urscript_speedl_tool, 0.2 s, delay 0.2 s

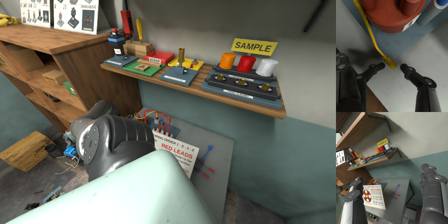R 419 234 -105, 3 7 100, 94 34 -5, 126, tips 0 -75 145, 23 74 147, 0 74 147, -23 74 147. L -312 779 621, 27 95 15, 35 4 -93, 34, tips 0 28 145, 23 -99 133, 0 -24 146, -23 -103 129. Base. Head 61 43. Camera 810, 0 68 73, 100 0 0

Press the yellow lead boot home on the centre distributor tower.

speedl(in_tool([0.000, 0.000, 0.000, 0.00, 0.00, 0.00]), a=5) # right
rq_move(0) # right
set_thumb([0.000, 0.000, 0.000]) # right
set_index([0.000, 0.000, 0.000]) # right
set_middle([0.000, 0.000, 0.000]) # right
set_ring([0.000, 0.000, 0.000]) # right
speedl(in_tool([0.006, -0.009, 0.012, 0.00, 0.00, 0.00]), a=5) # left
rq_move(184) # left
set_thumb([0.000, 0.000, 0.000]) # left
set_index([0.000, 0.000, 0.000]) # left
set_middle([0.000, 0.000, 0.000]) # left
set_ring([0.000, 0.000, 0.000]) # left
set_base([0.000, 0.000, 0.00])
set_head([0.00, 0.00])
